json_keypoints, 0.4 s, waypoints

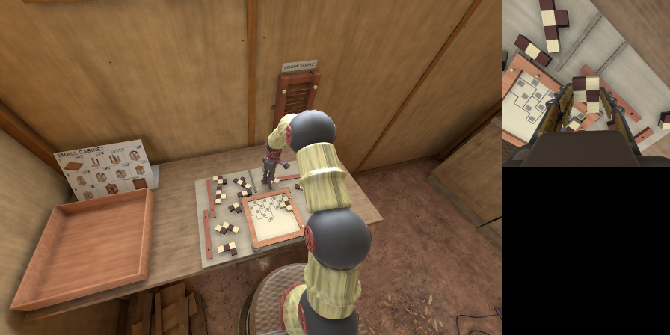R 658 -41 94, 1 0 -100, 75 -67 1, 54. Base. Camera 56 177 965, 62 -11 -77, -18 -98 0
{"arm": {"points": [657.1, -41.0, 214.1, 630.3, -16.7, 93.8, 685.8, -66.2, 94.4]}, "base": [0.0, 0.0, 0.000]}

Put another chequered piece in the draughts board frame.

{"arm": {"points": [570.3, 26.4, 214.3, 557.9, 56.7, 94.4, 582.5, -3.5, 94.3]}}
